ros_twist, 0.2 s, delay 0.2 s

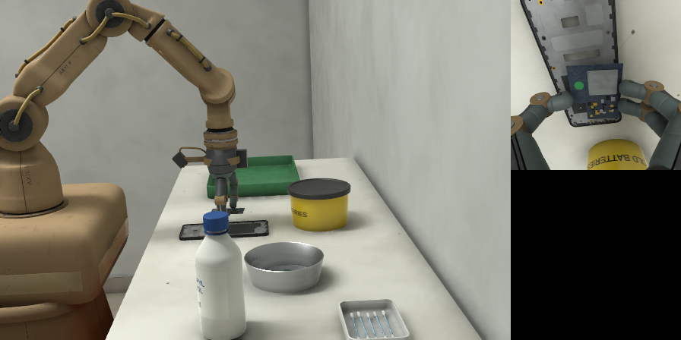R 384 62 31, 0 1 -100, 11 99 1, 38, tips 0 -27 108, 10 26 109, -10 26 109. Camera 448 -1037 379, -1 97 -24, 100 -1 -5

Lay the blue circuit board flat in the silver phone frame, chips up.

twist: {linear: {x: -0.003, y: -0.002, z: -0.004}, angular: {x: 0.00, y: 0.00, z: 0.03}}
gripper: {position: 0.023}
thumb: {thumb_x: 0.000, thumb_y: 0.000, thumb_z: 0.000}
index: {index_x: 0.000, index_y: 0.000, index_z: 0.000}
middle: {middle_x: 0.000, middle_y: 0.000, middle_z: 0.000}
